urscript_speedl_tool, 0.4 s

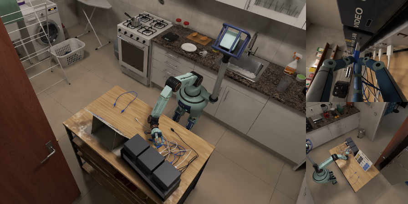R 137 1427 910, 19 0 -98, 26 96 5, 5, tips 0 -17 146, 7 5 146, -3 5 142. Base. Camera 1574, 4 72 69, 100 -6 0

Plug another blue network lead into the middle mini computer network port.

speedl(in_tool([0.042, -0.002, 0.028, -0.06, -0.13, -0.13]), a=5)
rq_move(255)
set_thumb([0.000, 0.000, 0.000])
set_index([0.000, 0.000, 0.000])
set_middle([0.000, 0.000, 0.000])
set_base([0.000, 0.000, 0.000])
